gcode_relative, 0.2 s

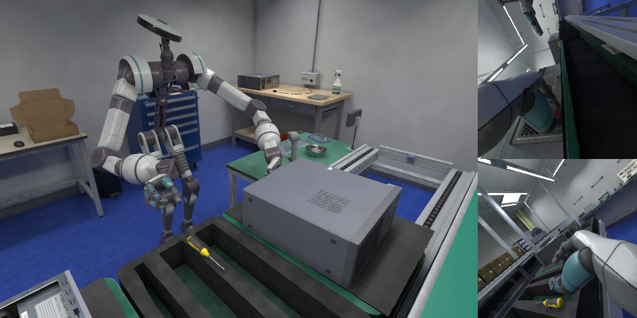R 851 -474 984, 98 -3 -18, 1 -98 20, 34, tips 22 31 153, 33 85 155, 9 85 154. L 976 39 895, 97 -12 -22, 6 96 -27, 10, tips 22 -36 153, 23 -80 155, 9 -54 91. Base. Camera 1582 -840 1496, -66 63 -41, 69 72 -1

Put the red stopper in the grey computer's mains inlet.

T1 G91 G1 X0.0 Y0.0 Z0.0 A0.0 B0.0 C0.0 S33.6
T2 G91 G1 X0.0 Y0.0 Z0.0 A0.0 B0.0 C0.0 S10.5
T2 M100 (middle) 0.0 -0.5 1.8
